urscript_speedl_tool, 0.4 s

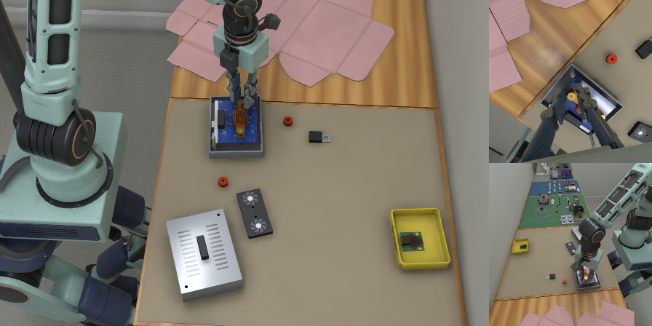R -16 1115 939, 0 100 0, 82 0 -58, 22. Base. Camera 1176, -1 82 57, 100 1 0

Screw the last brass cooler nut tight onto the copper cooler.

speedl(in_tool([-0.006, -0.015, 0.000, 0.00, 0.01, -2.08]), a=5)
rq_move(215)
set_base([0.000, 0.000, 0.000])
